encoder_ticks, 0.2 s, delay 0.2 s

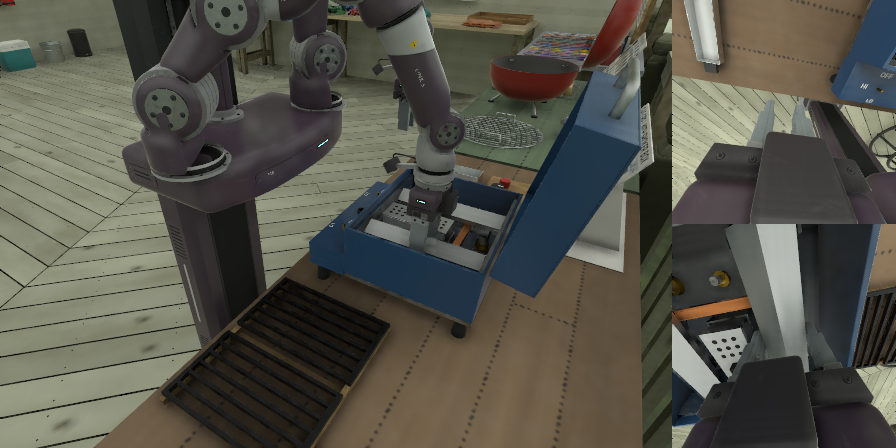R joints -34 39 20 93 -5 29 38, 406 31 137, 1 -5 -100, 1 -100 5, 58. L joints 56 -6 43 118 0 25 -56, 201 398 217, 0 0 -100, 0 -100 0, 28. Torso joints 727. Base. Camera 590 -578 594, -44 70 -56, 85 53 0
1663,2496,2277,3102,1987,2377,2482,58,2686,1978,2541,3392,2052,2329,1407,28,727,0,0,2048

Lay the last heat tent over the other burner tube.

1679,2486,2287,3119,2048,2338,2411,48,2686,1979,2542,3392,2052,2329,1407,28,727,0,0,2048
